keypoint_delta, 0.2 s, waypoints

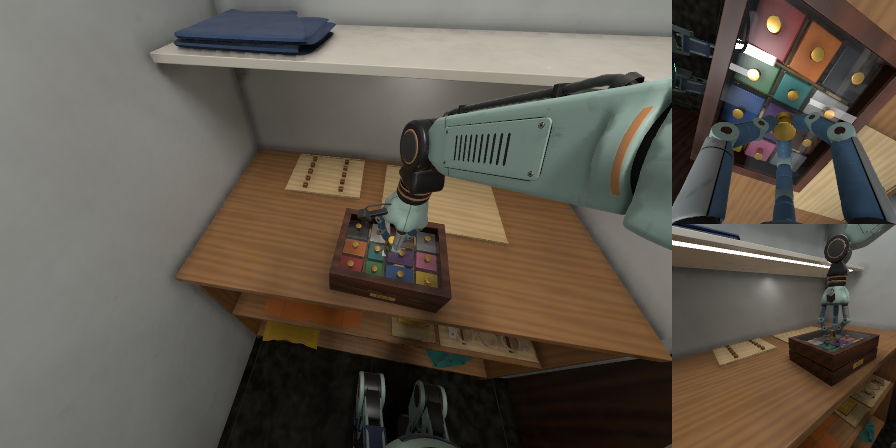R 137 438 300, -3 100 0, 26 1 96, 21, tips 0 -18 146, 17 9 146, -16 10 146. Base. Camera 560, 0 78 62, 100 0 0

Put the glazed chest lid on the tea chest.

R500503500504500514496500486t500518491i479487487m520488487 B500500500
